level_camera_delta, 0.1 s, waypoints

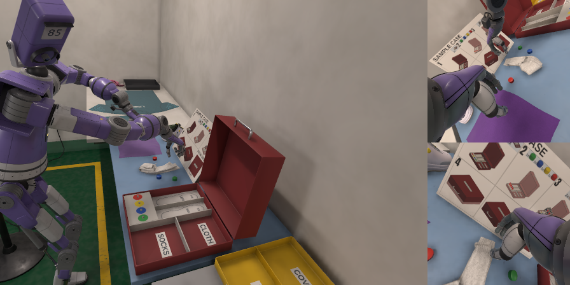R -145 721 1282, -6 100 -3, 90 7 44, 40, tips 15 19 124, 24 74 126, 6 74 126, -10 40 66. L -380 672 1409, 0 100 0, -98 0 21, 40, tips 15 -19 124, 23 -75 126, 6 -74 125, -10 -41 66. Base. Camera 806, 4 44 90, 99 -10 0

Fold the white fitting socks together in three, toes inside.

R503532501500500500508t500496500i500504500m500504500r500500500 L500500499500500501501t500500500i501499500m500500500r500500500 B500500500
